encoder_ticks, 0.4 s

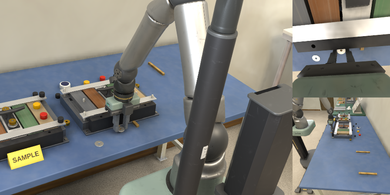R joints 8 24 13 132 -13 26 16, 410 24 801, 0 0 -100, 0 -100 0, 27. Torso joints 452. Base. Camera -492 622 1592, 68 -52 -52, -55 -83 11
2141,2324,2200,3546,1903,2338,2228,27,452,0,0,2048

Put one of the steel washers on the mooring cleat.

2163,2280,2222,3533,1929,2394,2202,16,452,0,0,2048
